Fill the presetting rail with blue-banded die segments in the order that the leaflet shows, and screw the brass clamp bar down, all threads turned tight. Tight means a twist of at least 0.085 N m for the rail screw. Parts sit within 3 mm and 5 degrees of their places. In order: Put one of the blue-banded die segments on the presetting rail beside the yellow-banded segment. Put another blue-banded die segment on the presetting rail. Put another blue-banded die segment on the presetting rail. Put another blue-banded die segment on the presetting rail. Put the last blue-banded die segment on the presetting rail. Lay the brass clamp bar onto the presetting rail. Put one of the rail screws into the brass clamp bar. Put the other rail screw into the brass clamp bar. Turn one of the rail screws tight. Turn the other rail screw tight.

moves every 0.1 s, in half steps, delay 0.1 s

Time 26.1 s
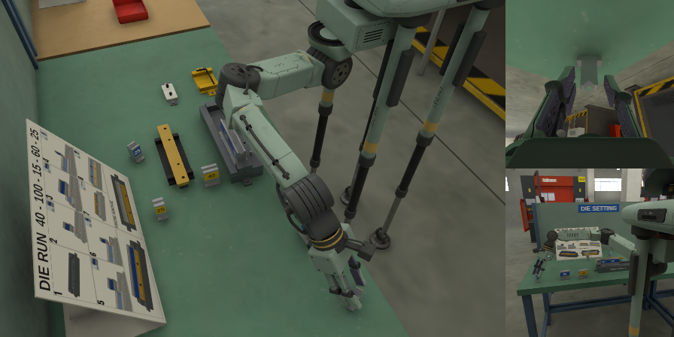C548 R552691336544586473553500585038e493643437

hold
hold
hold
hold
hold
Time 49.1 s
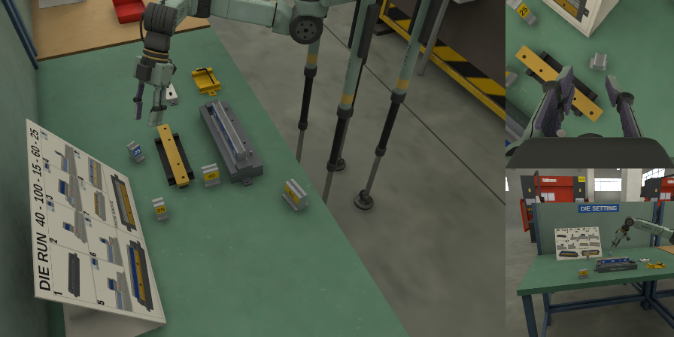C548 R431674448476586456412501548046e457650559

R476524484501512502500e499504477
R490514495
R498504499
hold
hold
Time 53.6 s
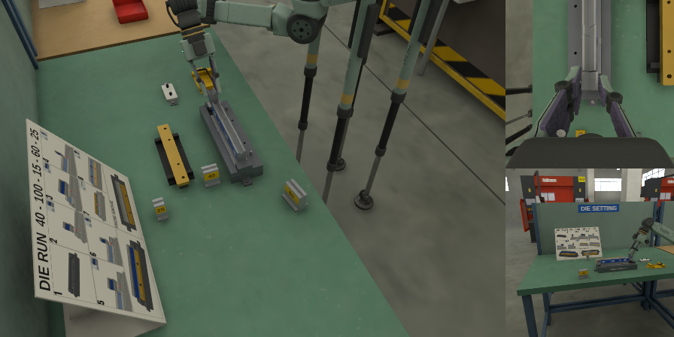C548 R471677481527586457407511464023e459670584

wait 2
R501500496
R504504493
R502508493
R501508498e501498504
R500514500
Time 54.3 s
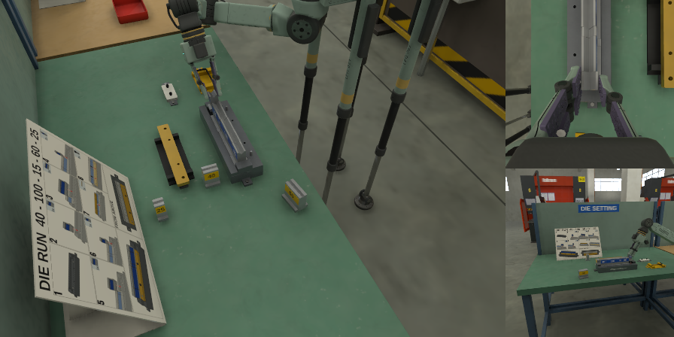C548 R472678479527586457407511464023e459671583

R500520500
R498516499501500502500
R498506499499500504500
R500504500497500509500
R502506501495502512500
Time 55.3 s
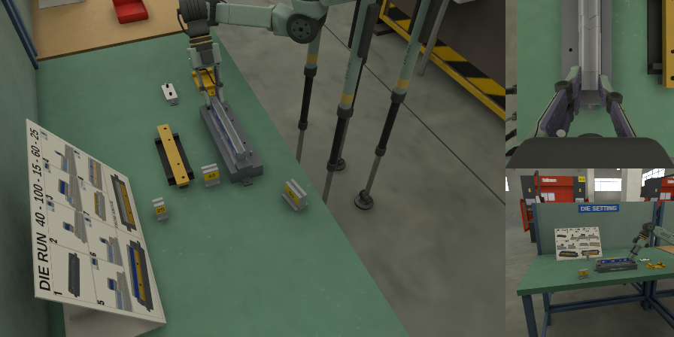C548 R473684480518587454407500463023e460674587

R500504500500500500500
hold
hold
R500498500500500500500
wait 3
R500500500500500500513
hold
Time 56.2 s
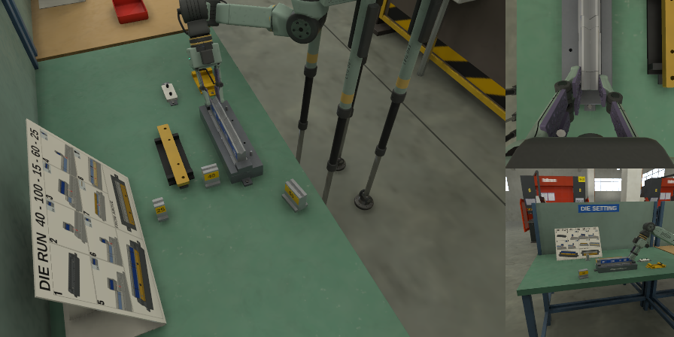C548 R473684480518587454407500464023e460674588

hold
hold
hold
hold
R501494502
R498476507
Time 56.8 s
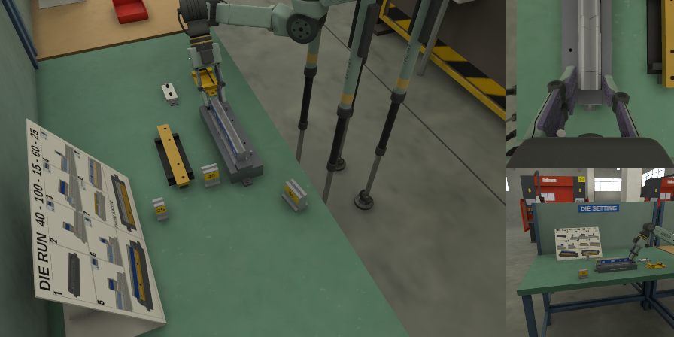C548 R473684480518587454407500464036e460674588

R490456503504500501517
R475440485512500505500
R460444458519500507500e482414432
R450470431524500510500e484414405
R445496412529500512500e489424378
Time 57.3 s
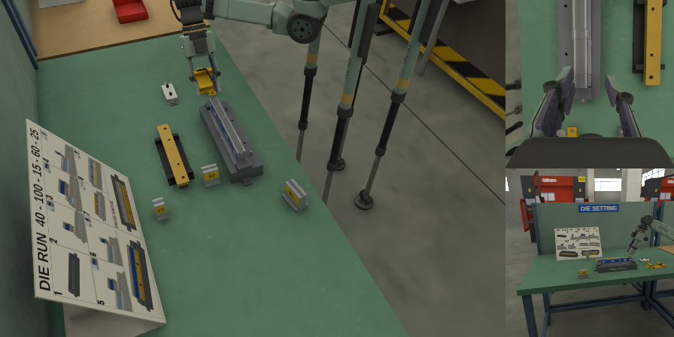C548 R468673477516590460407500464048e458662579

R443516406529500512500e497442371
R444524404529500512500e507456371
R445532408529500512500e517468368
R450538415525500513500e524476372
R457542425520500513500
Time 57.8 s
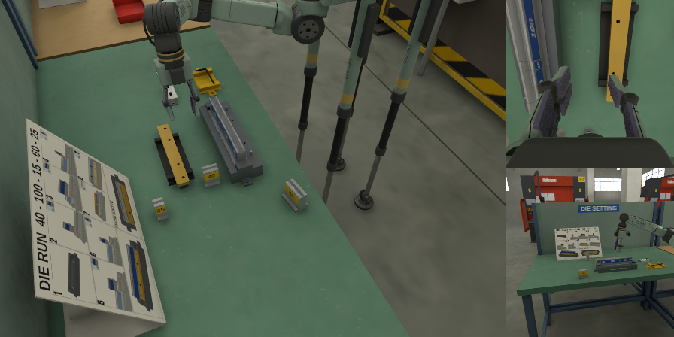C548 R453676452507599486407502463053e459647544

R468540443516502510500
R479538465511502507500
R489530483
R494516493501500502500
hold
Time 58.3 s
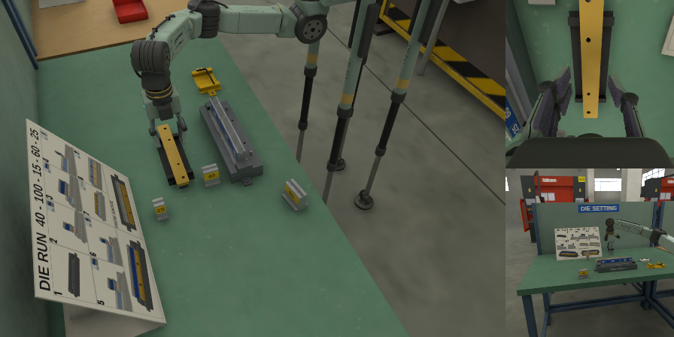C548 R446685439501600500407501463053e465647524

hold
R502516499501500502500
R502532499
R500544500
R500544500
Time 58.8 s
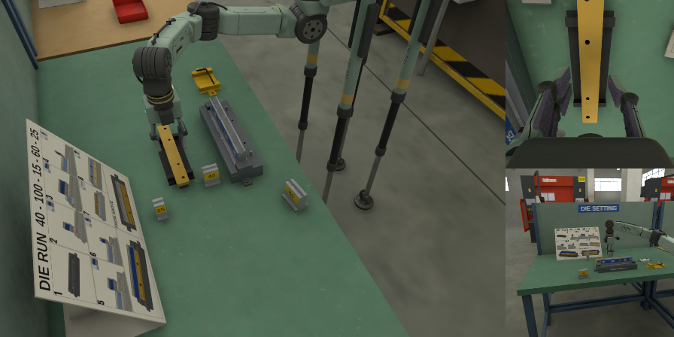C548 R446689438500600500407500463053e464649524

R500536500e495514510
R498524501e497504505
R500512500
hold
R500500500
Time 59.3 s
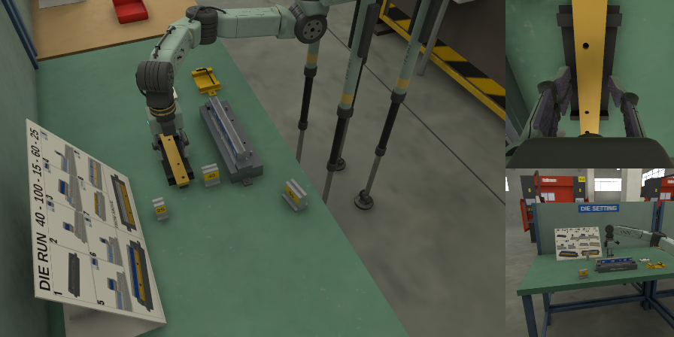C548 R446697438500600500407500463053e463653526

R500500500500500500468
hold
R500500500
hold
hold
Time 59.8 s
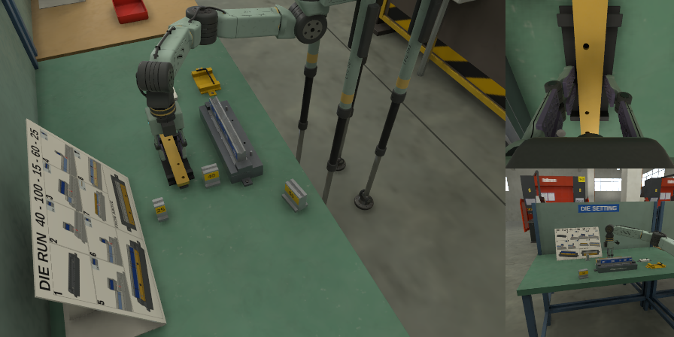C548 R446697438500600500407500463037e463653526

hold
hold
hold
hold
hold
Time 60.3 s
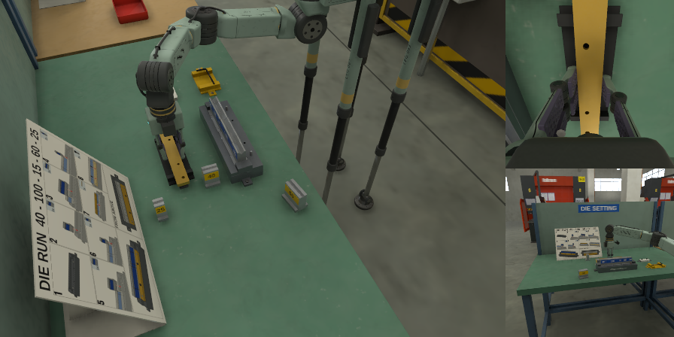C548 R446697438500600500407500463032e463653526

R500476500
R504448501
R526418509498500507500
R549404519494500514500e501446531
R576416530492500521500e496446551
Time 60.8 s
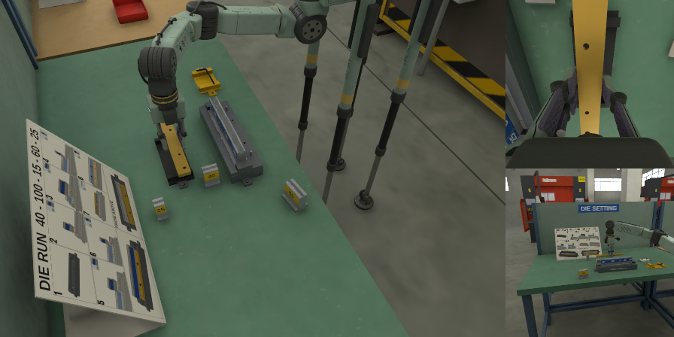C548 R448689439498600500407498463031e464648526

R594440537492500523500e498454555
R606460539491498526500e500458550
R608470539491498526500e505460538
R610480540490500528500e510460526
R611490542490500528500e515458514
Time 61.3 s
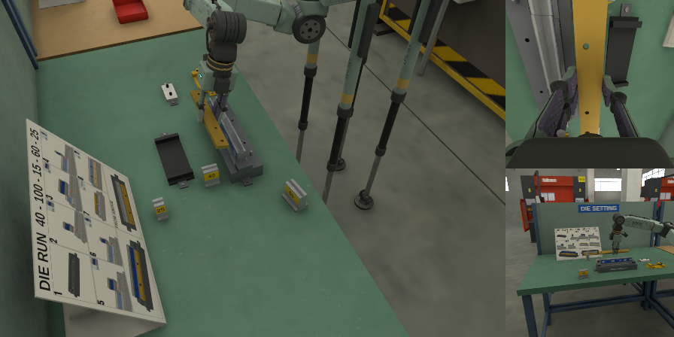C548 R475673450473596489411471464031e463636539

R606506539490500528500e518460499
R596522534490500528500e520466484
R561544522494500521500e512486478
R521556508497500511500e501504483
R498550499e493514492
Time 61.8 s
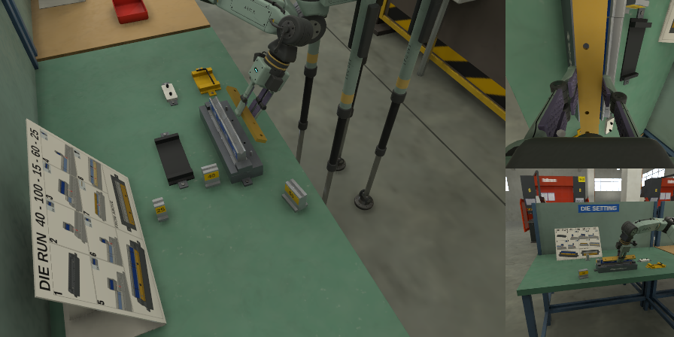C548 R498680459451585481421447468031e468627538

R491534497e493514498
R495514497
hold
hold
hold
R498506501498500501500
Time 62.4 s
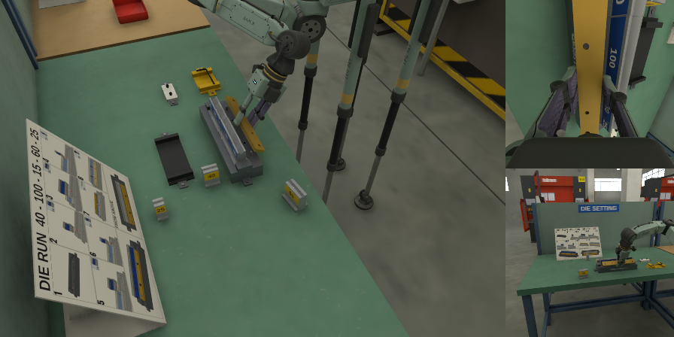C548 R496687458451585481421447469031e466630537

R494514500
R494514500
R498510499498500501510
R500504500498500501504
R500498500499500502500
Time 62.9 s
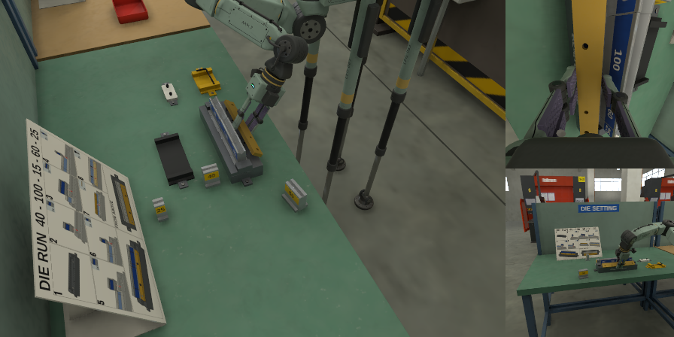C548 R495690458450584480421446469037e465632537

R500492500496500514500
R500488500491500526500
R500488500491500526500e512488478
R498488501492500523500e503508476
R496490499492502521500e504504478
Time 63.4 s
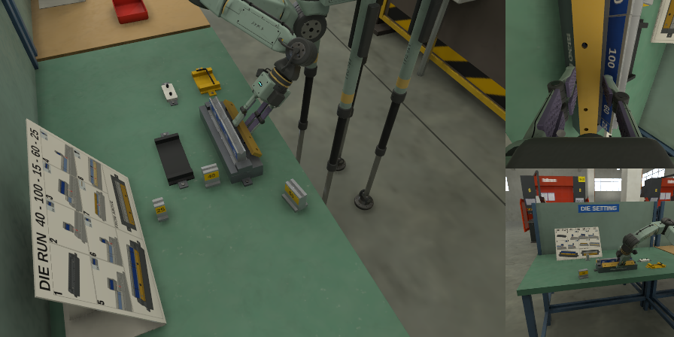C548 R496689458439576475430435472036e468629534

R496490499493502519500
R496490499494500516500
R496494499494500516500
R498500501495500512500
R498500501497500509500
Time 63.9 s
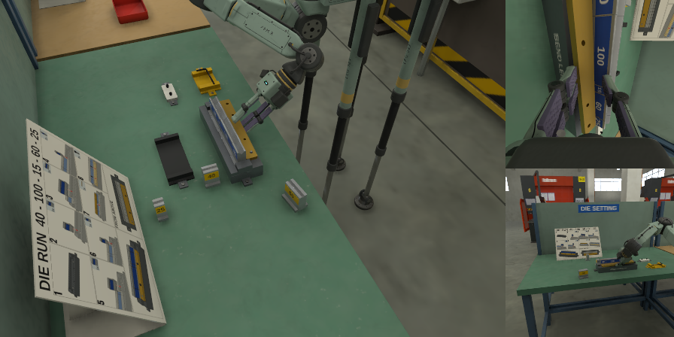C548 R495686458427562471442421478036e470628530

hold
R500500500
R507494502501500498500
R514490504
R509492503501500498500
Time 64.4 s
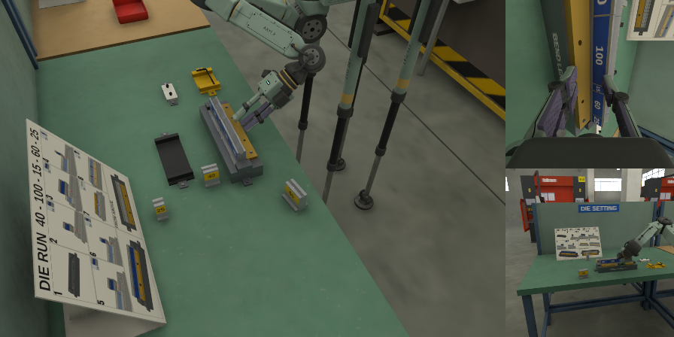C548 R495686458426560470444420478036e471627529

hold
R500500500
hold
R501498502500500500492
R506484515499502496500
R510472533498504492500
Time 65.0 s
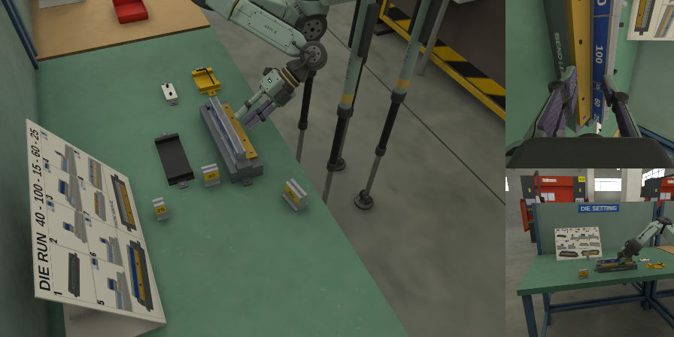C548 R496685459427561471443421478033e471627529

R498474563492512479500
R479484592488522468500e460528612
R460494604488528460500e460542646
R448500599488530460500e476534666
R436504594489534457500e494538669
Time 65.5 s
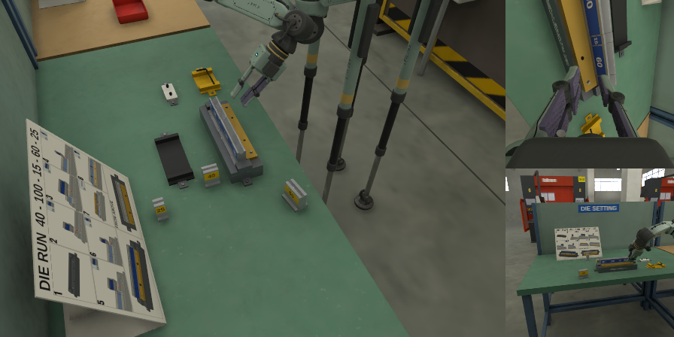C548 R492680479440576476422437495028e463632551

R428506586491536457500e513532663
R420508576494536458500e522540635
R415508565497536461500e520544603
R407512559499538461500e529520583
R404514548502538464500e522506554
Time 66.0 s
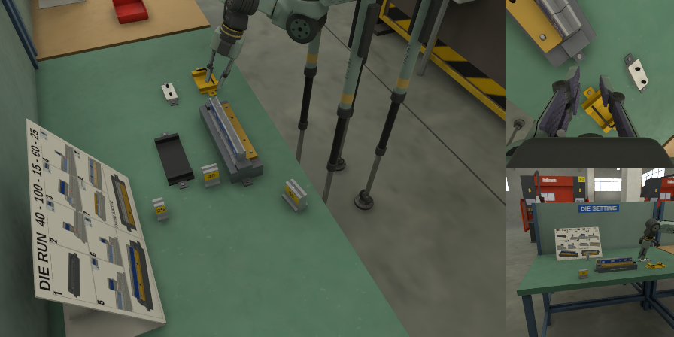C548 R470682500467594486408472527028e465643591

R397514539504540465500e507514523
R394518530505538467500e493520498
R401522519507532473500e486516481
R415524509506528479500e488498472
R440524501507520488500e495478476
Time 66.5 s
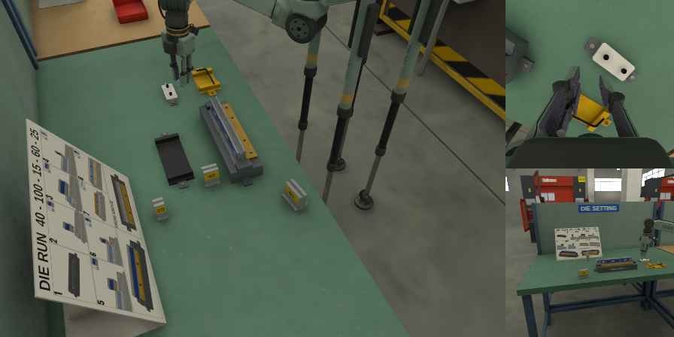C548 R445686508493600496416496554028e466646596

R460522499505512494500e497484482
R482512497
R496506499
R500500500
R500500500500500500500
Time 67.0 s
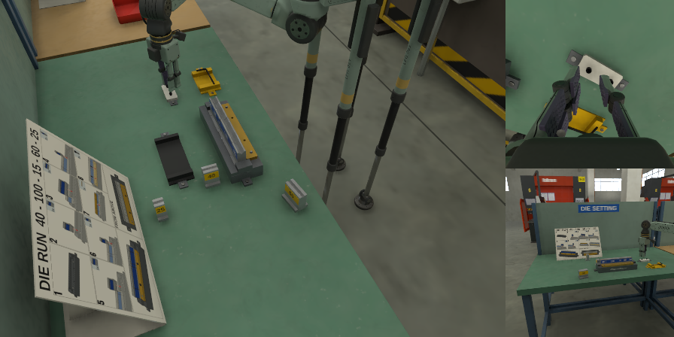C548 R436690508500600500422500562028e465644592

hold
R500502500500500500496
R501516498
R503530497
R501534498
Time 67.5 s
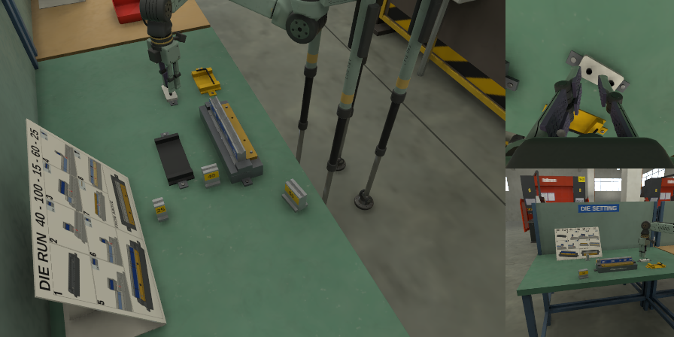C548 R436691508500600500422500562024e465645592

R500528500
R500516500
hold
hold
R500500500500500500476
hold
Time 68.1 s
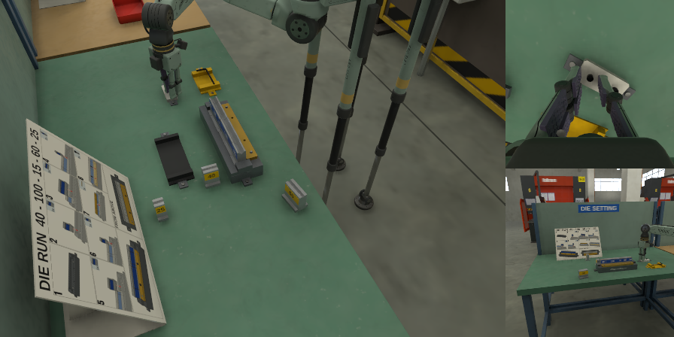C548 R436697507500600500422500562024e464648592

hold
hold
hold
hold
hold
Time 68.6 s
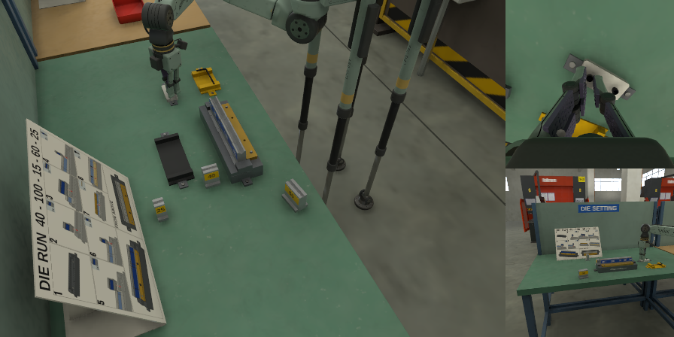C548 R436697507500600500422500562009e464648592

hold
hold
hold
R500490500
R500480500e504482499
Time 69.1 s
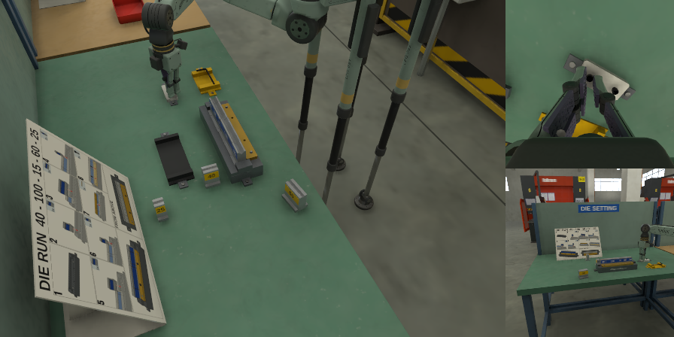C548 R436697507500600500422500562009e464648592

R502466499
R508454493
R529442471
R553438447
R569444429e494458445
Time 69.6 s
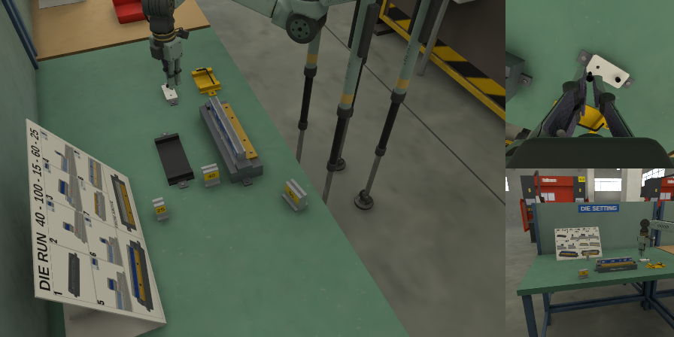C548 R440685503500600500422500562008e465643590

R577452423e496456437
R580460420e496462432
R580470420499500498500e496470430
R580476420e499472425
R583478415e501474418
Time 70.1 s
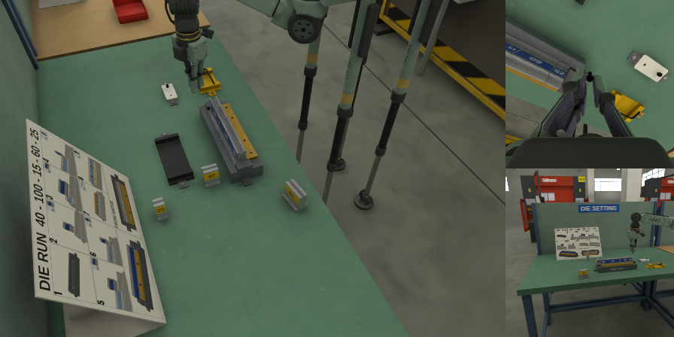C548 R462674483500600500422500562008e464632573

R582482417
R582486417e497504407
R579492416e501512404
R579500416e511500405
R574510419e518496413
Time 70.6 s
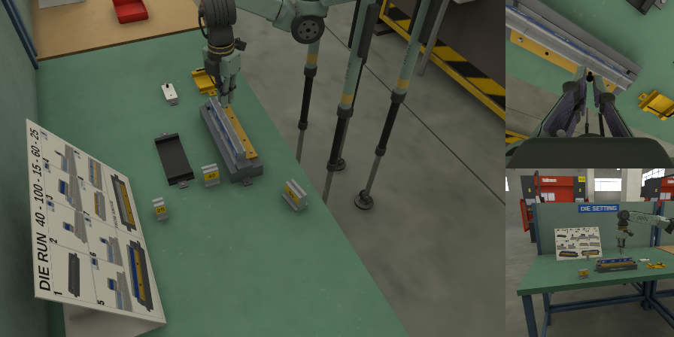C548 R484670460500600501422500562008e465629548

R566522426e517502424
R541540448e509512447
R518550470e499520475
R503548489
R497534497
